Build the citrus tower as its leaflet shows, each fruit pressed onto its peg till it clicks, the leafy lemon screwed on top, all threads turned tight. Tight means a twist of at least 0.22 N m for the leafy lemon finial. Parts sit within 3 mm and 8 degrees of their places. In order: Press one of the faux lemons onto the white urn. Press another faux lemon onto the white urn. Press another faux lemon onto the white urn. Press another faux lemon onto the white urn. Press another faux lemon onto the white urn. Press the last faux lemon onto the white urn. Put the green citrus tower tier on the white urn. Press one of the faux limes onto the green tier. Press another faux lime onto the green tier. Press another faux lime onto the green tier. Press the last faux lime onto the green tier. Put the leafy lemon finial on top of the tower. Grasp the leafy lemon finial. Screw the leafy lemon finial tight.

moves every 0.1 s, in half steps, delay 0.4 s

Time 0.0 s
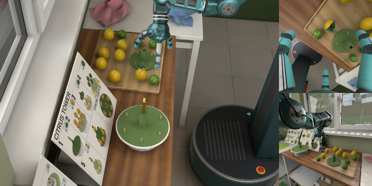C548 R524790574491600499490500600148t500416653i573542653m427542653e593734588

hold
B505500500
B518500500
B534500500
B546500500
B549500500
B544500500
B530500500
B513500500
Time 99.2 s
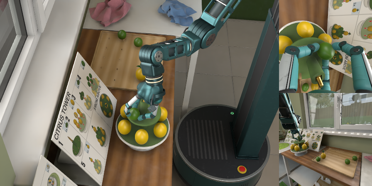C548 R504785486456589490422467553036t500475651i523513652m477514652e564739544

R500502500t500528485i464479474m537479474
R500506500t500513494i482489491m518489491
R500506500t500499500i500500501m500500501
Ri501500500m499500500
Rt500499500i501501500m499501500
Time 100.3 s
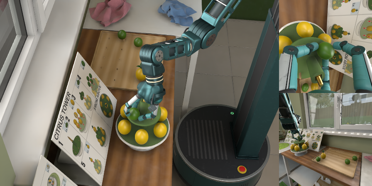C548 R503785486455589490422467553044t500470651i527515652m473516652e564739545

R500496500
R498474502500502500500
R495450505498506498500
R487432520492516497500
R478430539486526496500
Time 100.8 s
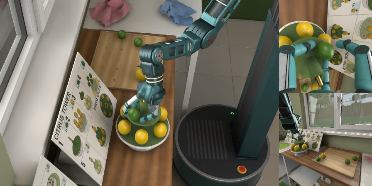C548 R503784486455589490422467553058t500463652i532519652m468519653e564739545

R473444557484534496500
R473460569487536494500
R479480584488538496500
R485496599490538499500
R492512608494536501500
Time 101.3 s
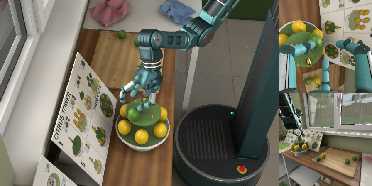C548 R500770493456589490432474568058t500463652i532519652m468519653e561739548

R497520611500532502500
R503528612501530504500
R507532612503528505500
R510536611503528505500
R510536611503526505500
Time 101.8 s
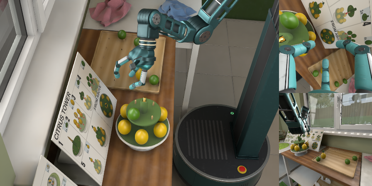C548 R496770521455589499459480589058t500463652i532519652m468519653e564748562

R510536611505526505500
R510534609505528505500
R510536609503528505500
R510536609503526505500
R512536609505526505500
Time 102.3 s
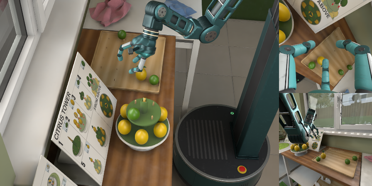C548 R498779551452587512482477596058t500463652i532519652m468519653e576758575

R514536609507528505500
R514536609507528505500
R514536607505526505500
R516538608505526505500
R516538610505526505500
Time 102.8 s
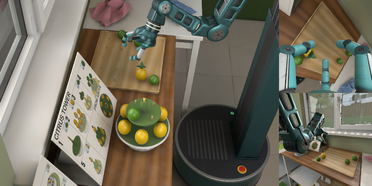C548 R501787577453585525505474596058t500463652i532519652m468519653e588763584

R514538609507526505500
R512538607507526505500
R514540605505526505500
R513542599505526507500
R512542579503520505500
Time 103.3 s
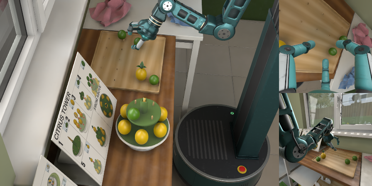C548 R505798609458581541530470590058t500463652i532519652m468519653e596764588

R508538552504512503500
R504524525502506502500
hold
hold
hold
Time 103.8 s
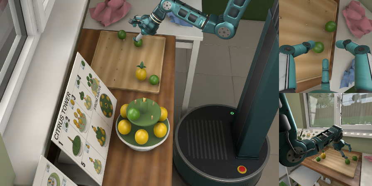C548 R508807629463578550546469583058t500463652i532519652m468519653e598765590

hold
R498516500
R498534500
R498546500
R500548498
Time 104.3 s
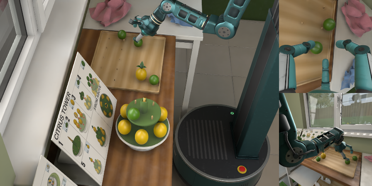C548 R508808629463578550547469583058t500463652i532519652m468519653e599765590

R500544498
R500538500
R500524500
hold
hold
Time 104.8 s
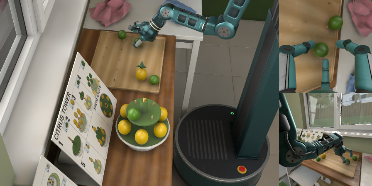C548 R508819629463578551547469583058t500463652i532519652m468519653e599765590

Rt500502500i498499500m503499500
Rt500507500i493496500m507496500
Rt500511500i490494500m511494500
Rt500511500i490494500m511494500
Rt500502500i499499499m502499499
Rt500503498i494497497m507496496
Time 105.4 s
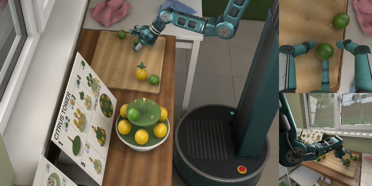C548 R508822629463578550547469583056t500464652i532518652m469518653e599765590

Rt500508496i488493494m513493493
Rt500512495i485491493m516491492
R500496500i486492494m515491494
R500478500
R499456494500498500500
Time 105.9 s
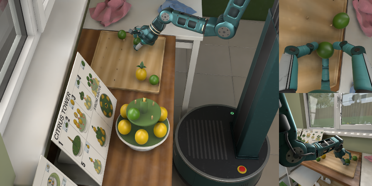C548 R508822629463578550547469583040t500471652i525514652m476514652e599765590

R501438470500494498500
R505434442500488498500
R511440417500482498500
R513448403498478498500
R514456397496476497500
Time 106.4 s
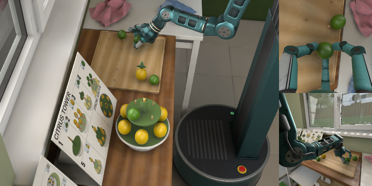C548 R508816628462578550546469583039t500472652i524514651m476514652e600765590

R512460397496476499500
R514464397496474499500
R514466395496474499500
R514466393496474499500
R514466393496474499500
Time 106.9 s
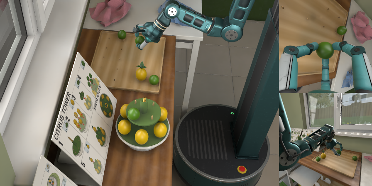C548 R511801602454579541528469591039t500472652i524514651m476514652e606765586

R514468393496474499500
R516470393496474499500
R516470393496472499500i487492495m514490494
R518470394496472499500i487492495m514490494
R518472394498472500500i488492495m514490494
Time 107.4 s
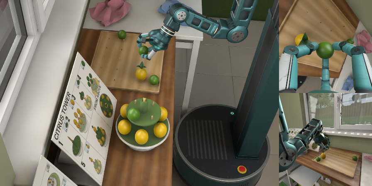C548 R514793577447580529508471595039t500472652i524514651m476514652e607765585

R518472394498472500500i488492495m514490494
R520472394498474500500i488492495m514490494
R522474394498474500500i488492495m514490494
R522474394500474500500i488492495m514490494
R520474392500474502500i488492495m514490494
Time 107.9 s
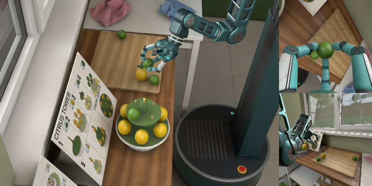C548 R519784546442580512483473595039t500472652i524514651m476514652e602765582

R520474392500476502500i488492495m514490494
R516474393502476502500i488492495m514490494
R508474392502476502500i488491495m514490494
R498478392502474502500i488491495m514490494
R484486394502474502500i488491495m514490494
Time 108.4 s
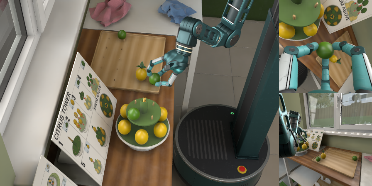C548 R525778521440580500464472589039t500472652i524514651m476514652e594763571

R472496403501476504500i488491495m514490494
R472516429500482502500i488491495m514489494
R480530459500488502500i488491494m513489493
R488524484i488491494m513489493
R496510497i488491494m513489493
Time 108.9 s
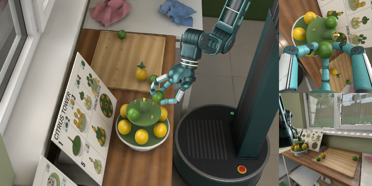C548 R524773493439578489447469579039t500472652i524514652m476514652e585756555

Ri488491495m513489494
Ri488491495m513489494
R500502502t500515494i484489493m517487491
R500512502500500498500t500526487i471482482m530480480
R499522504t500532482i464478474m537476472
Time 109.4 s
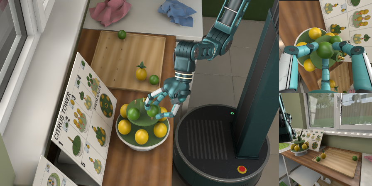C548 R521778484439578485442468575039t500472652i524514651m476514652e583754553

R501526504i464478474m537476472
R502526502i465478474m537476472
R502526500502500502500i465478474m537476472
R500526500i465478474m537476472
R500526500500500502500i465478474m537476472
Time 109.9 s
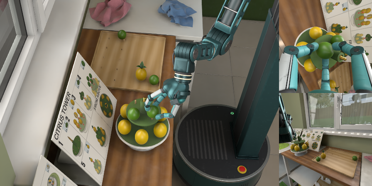C548 R520781485439578485441468575037t500473651i523513651m477513651e584755554

R502528502i465478474m537476472
R500528502503500494500i465478474m536476472
R498522500504500488500i464478474m536476473
R498512500503500490500t500530484i463479473
R500502502503500496500
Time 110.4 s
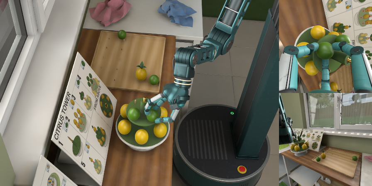C548 R521785485437576485442468575037t500473651i523513651m477513651e586756555

R500494502502500500500
R500490500500500502500
R500490500
hold
hold
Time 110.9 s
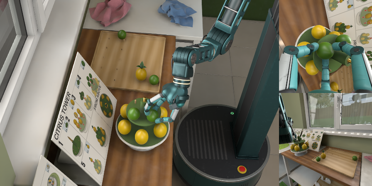C548 R520785485440579486441469574037t500473651i523513651m477513651e584755555

R500498500
Rt500527487i468481479m534480478
R500500500t500512495i485491493m516491493
R502504500t500499500i500500501m500500501
Rt500499500i501500500m499500500
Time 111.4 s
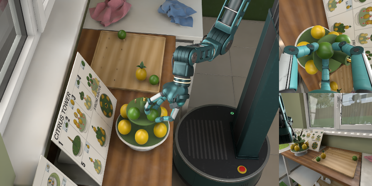C548 R520784485440578485441469574037t500473651i522513651m477513651e584755555

R500504500t500499500i501501500m499501500
Rt500499499i501501499m499501499
Rt500496500i504502500m497502500
R500500502t500493501i507504501m493504500
Rt500493501m494503500
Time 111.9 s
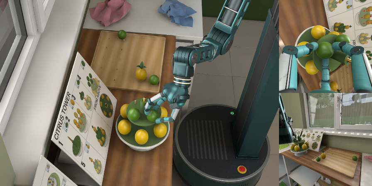C548 R521785485440578485441469574041t500470651i524514652m475515652e585755555

Rt500497501
R500498500i502501500m499501500
R500480502
R499456504500502500500
R494438525500508500500t500499500
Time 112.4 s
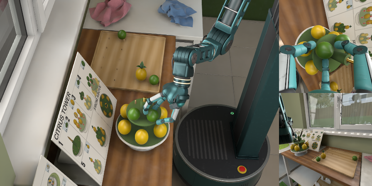C548 R520785485440578485441468574056t500463652i530518652m469518652e585756555

R490430555498516500500
R485442583496522499500i501500500
R483464601496528499500
R480488608498530500500
R477504610498530500500
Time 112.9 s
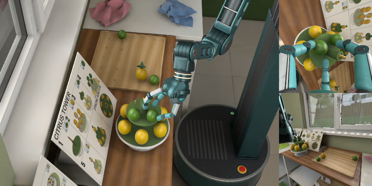C548 R519773490439578488445469578057t500463652i532518652m468518652e583755555

R475516610498530500500
R474524607498530500500
R476528608500530498500
R476528606500530498500
R476528606500530500500
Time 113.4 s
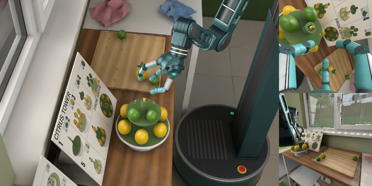C548 R514770518438578501466472590058t500462652i532519652m468518652e585759566

R474530605500528500500
R474530605500528500500
R474530605502530498500
R474528605502530500500
R476530606502530500500
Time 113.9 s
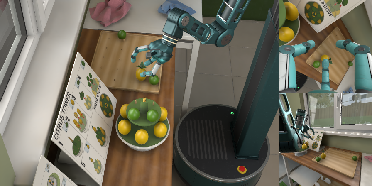C548 R508777543441579514488474596058t500462652i532519652m468518652e590763577

R476530606502530498500
R476528604502530498500
R476528606504528501500
R478530606504528501500
R478530606504530501500
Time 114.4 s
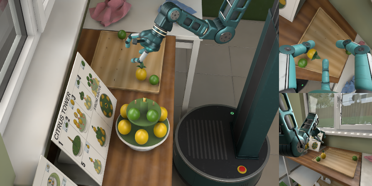C548 R502785571447580529513473595058t500462652i532519652m468518652e592763583

R476530606504530501500
R476530606504528501500
R476530604502526500500
R478530604502526500500
R478530606502526500500
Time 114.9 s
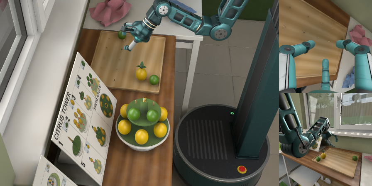C548 R496792599458579544537471588058t500462652i532519652m468518652e589763587

R478532604502526500500
R481534600502524500500
R486536581502520500500
R492536555502514500500
R496524528
